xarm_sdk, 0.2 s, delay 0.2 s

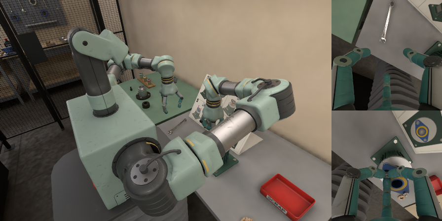R 454 47 162, 0 0 -100, 37 -93 0, 8, tips 0 -12 132, 10 6 132, -10 6 131. L 382 304 199, 0 0 -100, 89 -45 0, 81, tips 0 49 147, 42 -24 147, -42 -24 147. Base. Camera -18 -445 758, 36 74 -57, 86 -50 -10
right.set_servo_cartesian([453.6, 47.3, 162.3, 179.8, -0.1, 22.0])
right.set_gripper_position(47)
right.move_thumb(0.0, -11.7, 131.7)
right.move_index(10.3, 5.7, 131.8)
right.move_middle(-10.3, 6.5, 131.5)
left.set_servo_cartesian([381.9, 303.7, 199.1, 179.9, 0.0, 63.1])
left.set_gripper_position(484)
left.move_thumb(0.0, 48.9, 147.1)
left.move_index(41.9, -24.1, 146.9)
left.move_middle(-41.6, -24.0, 147.0)
base.move(0.0, 0.0, 0.0)

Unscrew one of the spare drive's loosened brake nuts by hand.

right.set_servo_cartesian([454.0, 47.3, 161.9, 179.9, 0.0, 85.8])
right.set_gripper_position(0)
right.move_thumb(0.0, -6.2, 128.5)
right.move_index(2.7, 1.2, 126.3)
right.move_middle(-3.3, 2.0, 126.2)
left.set_servo_cartesian([382.1, 303.8, 199.0, 180.0, 0.0, 63.1])
left.set_gripper_position(487)
left.move_thumb(0.0, 49.1, 147.1)
left.move_index(42.3, -24.3, 147.0)
left.move_middle(-41.9, -24.2, 147.0)
base.move(-0.2, 0.0, 0.0)
